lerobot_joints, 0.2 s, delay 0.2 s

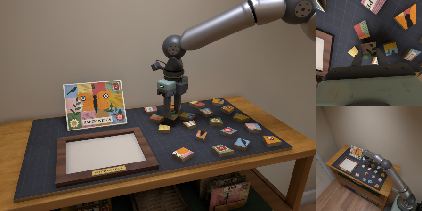R joints 17 49 -10 69 8 63 33, 640 -243 62, 0 0 -100, -86 -51 0, 40. Torso joints 471. Base. Camera 942 545 449, -28 -87 -40, -95 30 1
{"j1.pos": 16.6, "j2.pos": 48.7, "j3.pos": -9.8, "j4.pos": 68.7, "j5.pos": 8.4, "j6.pos": 63.2, "j7.pos": 32.7, "grip.pos": 36, "t1.pos": 470.9, "forward.pos": 0.0, "left.pos": 0.0, "turn_left.pos": 0.0}

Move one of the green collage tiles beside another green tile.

{"j1.pos": 22.8, "j2.pos": 50.4, "j3.pos": -8.6, "j4.pos": 67.0, "j5.pos": 7.4, "j6.pos": 63.1, "j7.pos": 21.8, "grip.pos": 33, "t1.pos": 470.9, "forward.pos": 0.0, "left.pos": 0.0, "turn_left.pos": 0.0}
